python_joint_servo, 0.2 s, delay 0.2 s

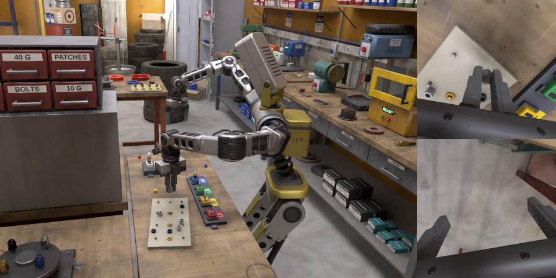R joints -41 136 26 87 -53 70 -114, 478 -355 132, 0 0 -100, 75 66 0, 110. L joints 109 54 -115 103 -81 79 -8, 444 262 61, 0 0 -100, -81 -59 0, 13. Torso joints 397. Base. Camera 307 1503 757, 0 -93 -36, -100 -1 4
right.servo_j([-0.720, 2.381, 0.454, 1.512, -0.927, 1.229, -1.997])
right.gripper.move(0.110)
left.servo_j([1.897, 0.938, -1.999, 1.797, -1.421, 1.375, -0.135])
left.gripper.move(0.013)
torso.move(0.397)
base.move(0.000, 0.000, 0.000)

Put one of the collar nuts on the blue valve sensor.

left.servo_j([1.964, 0.845, -1.966, 1.959, -1.364, 1.390, 0.387])
left.gripper.move(0.000)
